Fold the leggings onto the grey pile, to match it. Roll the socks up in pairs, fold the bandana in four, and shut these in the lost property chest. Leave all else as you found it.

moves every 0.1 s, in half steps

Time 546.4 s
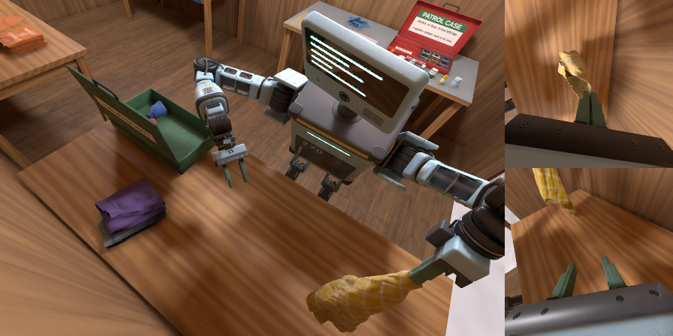C554 R503680364537560429411500454046e465648476 L586612277483596478426472438002e654605310

R471498555504490504500 L511500505498520493500
R472498556506490503500 L511500505498520493500
R472498559506492503500 L511500505498520493500
R474498560506492503500 L513500504498520493500
R475498562507490504500 L514500505500520494500e510498504
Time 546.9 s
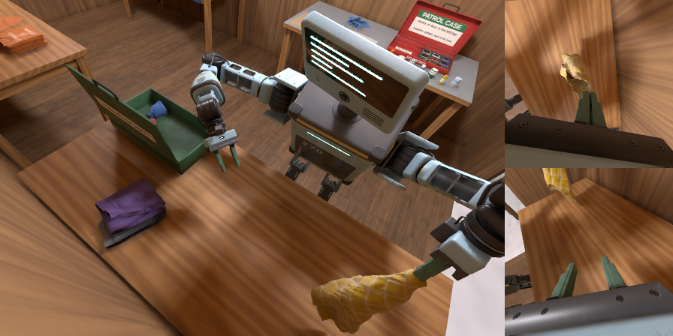C554 R496679380541564435415500447046e471650491 L590612278485597479414477454002e656606310

R475498562507490504500 L513500507500520494500
R476498557506492503500 L511500505498518493500
R486500536501494501500 L506500503498512496500
hold
hold
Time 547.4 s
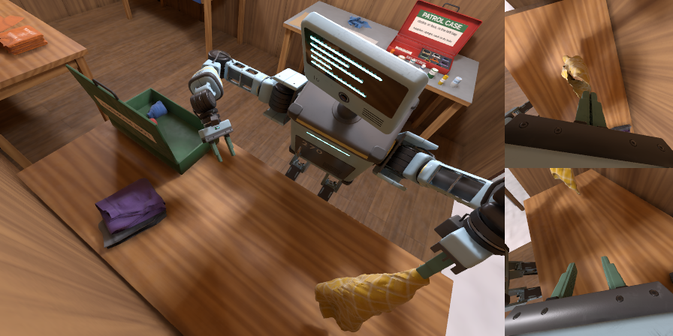C554 R492679390543566439418500442046e476652499 L592612279486597480409479464002e657605310

hold
R500500500
hold
hold
hold
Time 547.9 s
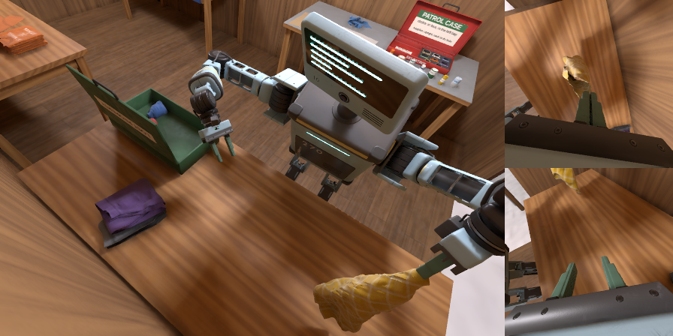C554 R492679390543567439418500442046e476652499 L591612279486597480409479464002e657605310

hold
hold
hold
hold
hold
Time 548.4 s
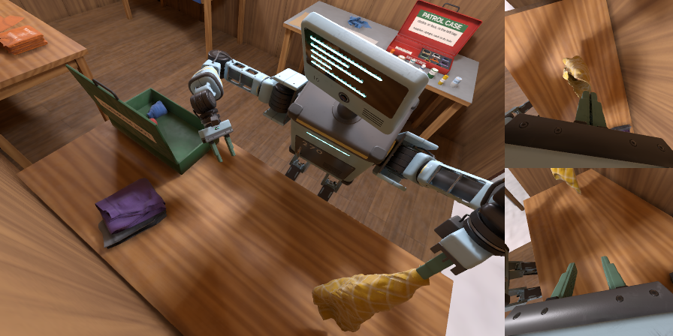C554 R492679390543567439418500442046e476652499 L591612279486597480409479463002e657605310

hold
hold
hold
hold
hold
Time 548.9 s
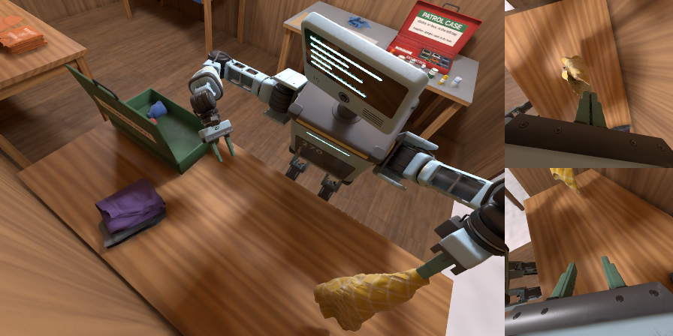C554 R492679390543567439418500442046e476652499 L591612279486597480409479464002e657605310

hold
hold
hold
hold
hold
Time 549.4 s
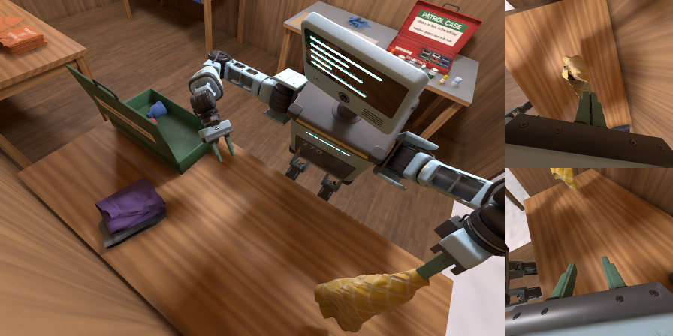C554 R492679390543567439418500442046e476652499 L591612279486597480409479463002e657605310

hold
hold
hold
hold
hold
L503500503498514496500
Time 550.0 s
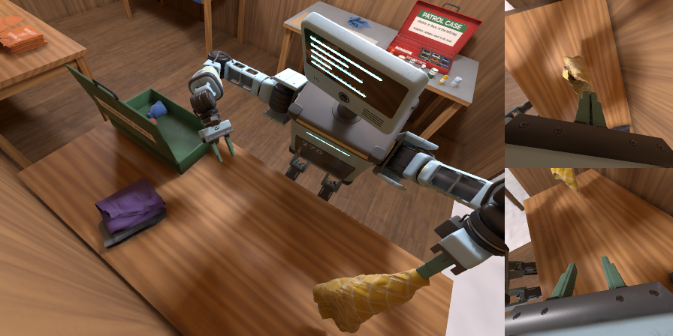C554 R492679390543567439418500442046e476652499 L592612279486597480409479464002e657605310

L507500504497528494500
L509500505496534493500
L509500505496536493500
L509500505496536493500
L509500505496536493500
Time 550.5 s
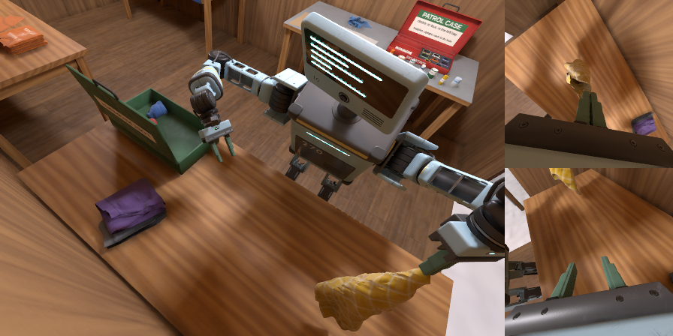C554 R492679390543567439418500442046e476652499 L594612281486597481402484493002e659607310

L509500505496534493500
L506500505496534493500e507498501
L504500504497536494500e509498503
L506498505497536494500
L507500504497534492500e506498503
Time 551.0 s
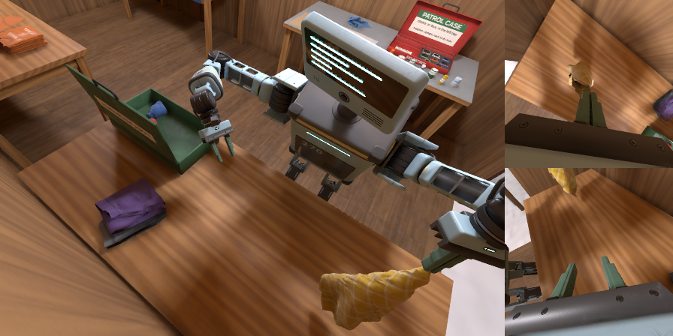C554 R492679390543567439418500442046e476652499 L596612282486597482405491529002e661607310

L506500503496534493500e507496504
L503500503496534493500
L504500504496534493500
L504498504496536493500e504496504
L504500504496536493500
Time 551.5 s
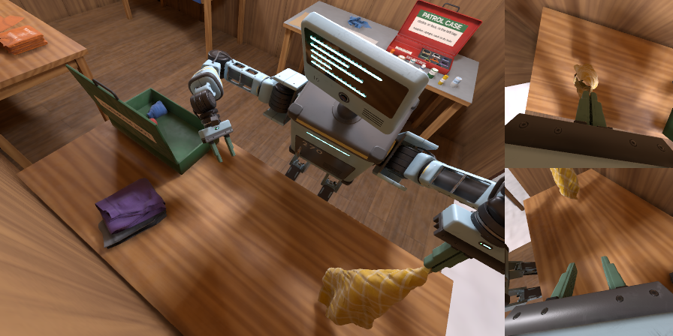C554 R492679390543567439418500442046e476652499 L597612283486597482419499558002e662606310

L503500503496534493500
L503500503496534493500e504498501
L503500503496534493500
L503500503496536493500
L501502501497536492500e503500503
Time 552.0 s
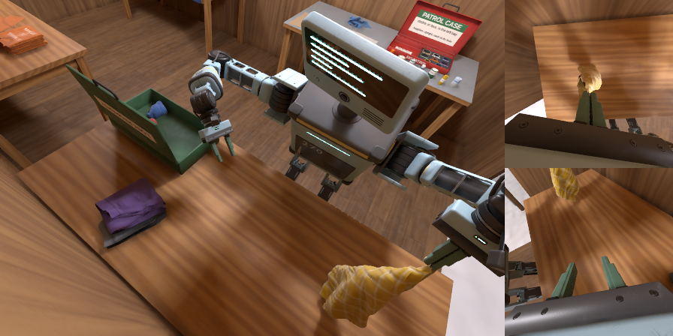C554 R492679390543567439418500442046e476652499 L598613284487598482442507581002e663606311

L501500501497534494500
L501498501497534494500
L501500501496534493500e503498503
L500500500496534493500
L500500503496536493500
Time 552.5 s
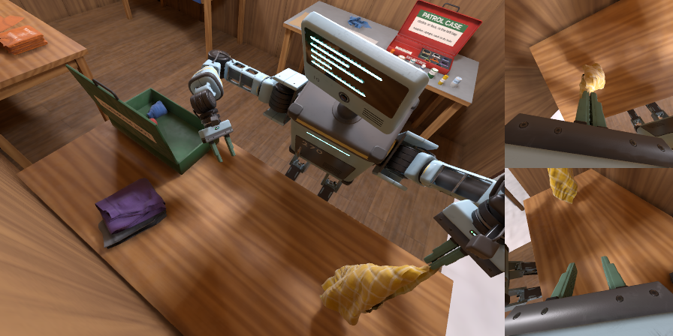C554 R492679390543567439418500442046e476652499 L598612284488598483471513595002e663606311

L501500501496536493500e500496503
L500502500497532494500
L499508501501522499500
L497520503506510500500
L497534503509504503500
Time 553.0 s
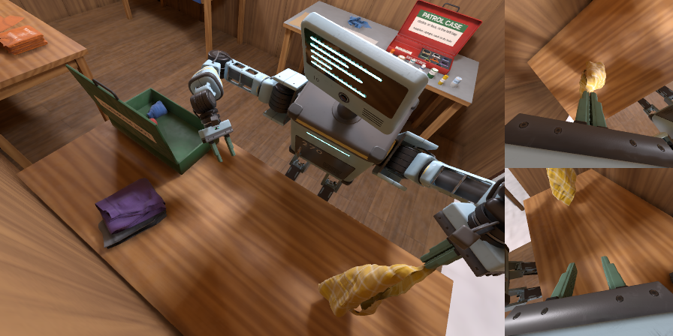C554 R492679390543567439418500442046e476652499 L597615285487598486491513599002e664607311

L494546503509504503500
L492552506509504503500
L490554507509504503500
L488552507509502503500e514522491
L483552509509500503500e508518491
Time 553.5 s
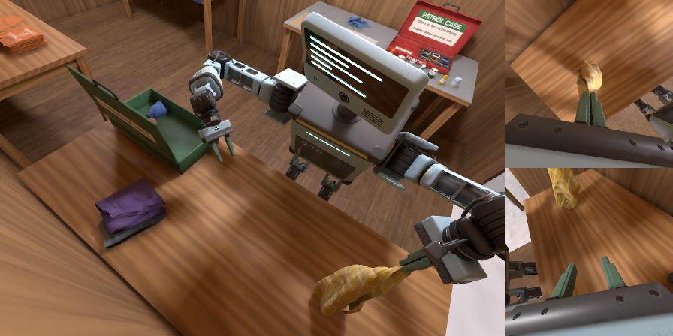C554 R492679390543567439418500442046e476652499 L595629286484599494494505600002e667614307

L476550514509498503500e500516492
L471554514508498500500
L465554517508498500500
L465550517507498501500
L478530512
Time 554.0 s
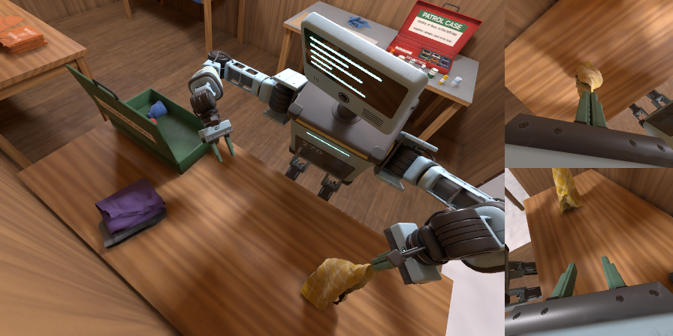C554 R492679390543567439418500442046e476652499 L587643290484599501492498600002e665618305

L493510504503500500500
hold
hold
hold
hold
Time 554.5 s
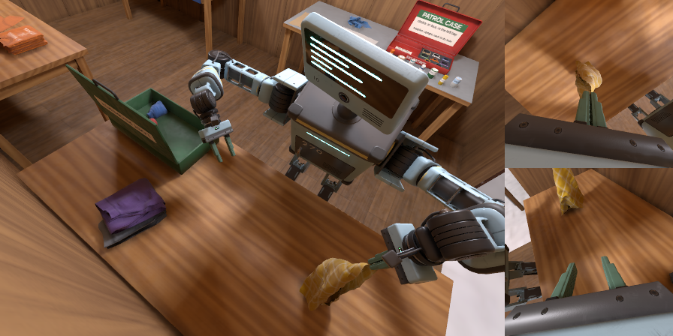C554 R492679390543567439418500442046e476652499 L586643290484599501492497600002e665619304

L483520506503500503500
L468542514506498503500
L461552515507496501500
L462548517506494500500
L462548520503492500500
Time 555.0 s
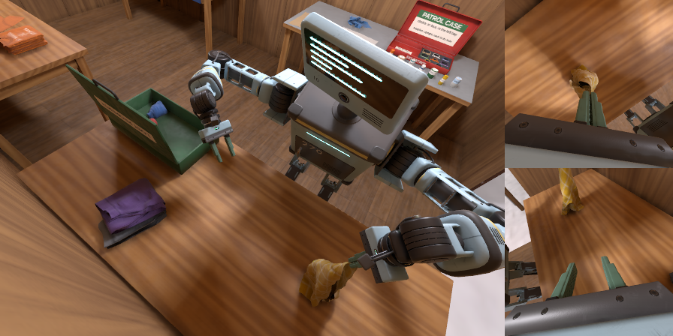C554 R492679390543567439418500442046e476652499 L578654294483598505488493599002e661622302

L461548521503492500500e477504495
L460546520503492500500
L458544521501492501500
L458546521503490503500
L457546523504490501500
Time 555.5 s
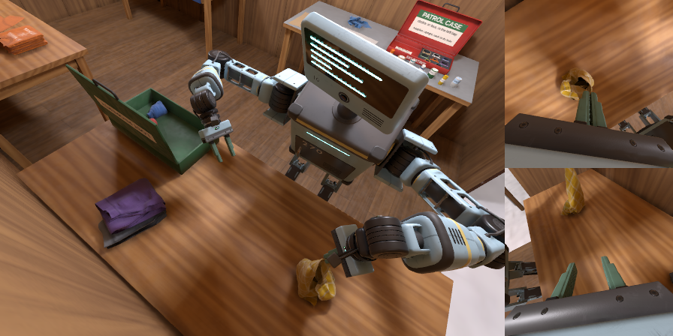C554 R492679390543567439418500442046e476652499 L567667299482598506480490598002e654624300

L457546523503492500500
L455544521503492500500
L457544523503492500500
L457544523503492500500
L457542523501492501500
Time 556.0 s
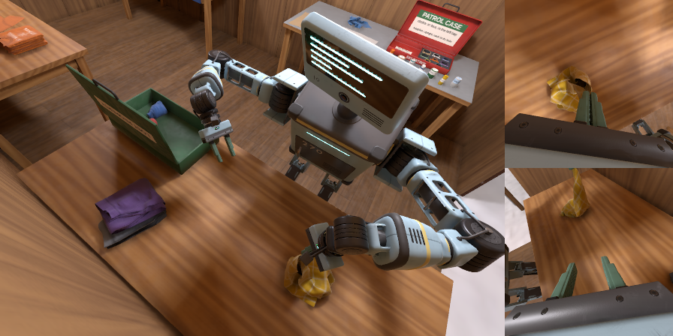C554 R492679390543567439418500442046e476652499 L555678305482598508473488596002e643628299

L455542521503490503500
L455542521504490501500e456510503
L458544521503492500500
L458542521501490499500
L458542521500486497500
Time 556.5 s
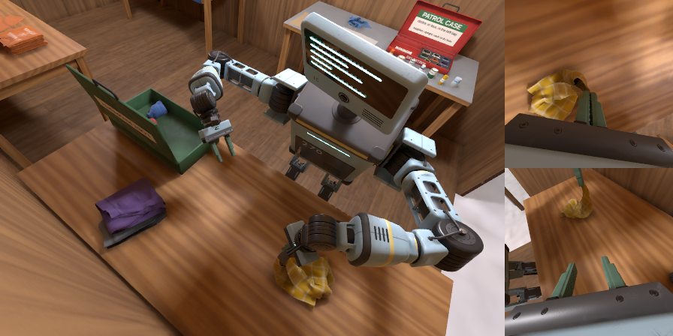C554 R492679390543567439418500442046e476652499 L543690311482598508464485592002e631631300

L457542520500484497500
L457540520500484497500
L460540520500484497500
L460540520498484496500
L458540521501486496500
